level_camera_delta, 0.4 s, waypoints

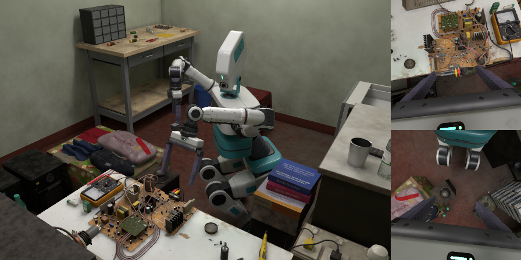R -96 788 1613, 0 100 0, 20 0 -98, 128. L -62 769 1046, -25 91 -34, -81 0 59, 128. Camera 866, 1 47 88, 100 -1 0

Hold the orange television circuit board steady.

R500500500 L495536478500500501460
